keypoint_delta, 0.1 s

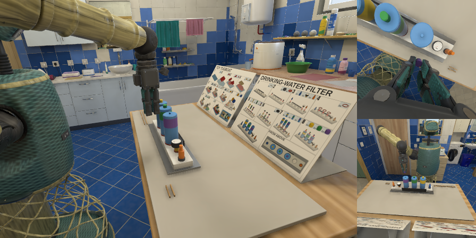R -110 226 676, 0 100 1, 41 1 -91, 16. Base. Camera 431, -2 37 93, 100 5 0

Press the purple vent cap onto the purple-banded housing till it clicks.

R546483526503500493498499505 B500500500
